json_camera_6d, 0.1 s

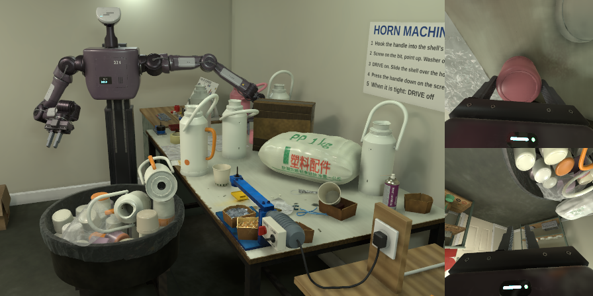R -786 -14 1920, -14 88 -45, 98 7 -16, 24. L 208 -90 2488, 0 95 30, 100 2 -6, 91. Base. Camera 712, 0 -95 -30
{"right": {"position": [-0.786, -0.014, 1.920], "rotation": [0.109, 0.465, 0.879, 0.984, 0.072, -0.160], "gripper": 0.024}, "left": {"position": [0.208, -0.090, 2.488], "rotation": [0.066, -0.301, 0.951, 0.998, 0.021, -0.063], "gripper": 0.091}, "base": [0.000, 0.000, 0.000]}

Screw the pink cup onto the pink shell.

{"right": {"position": [-0.786, -0.014, 1.920], "rotation": [0.108, 0.465, 0.879, 0.984, 0.073, -0.160], "gripper": 0.024}, "left": {"position": [0.208, -0.090, 2.489], "rotation": [0.066, -0.300, 0.952, 0.998, 0.021, -0.063], "gripper": 0.087}, "base": [0.000, 0.000, 0.000]}
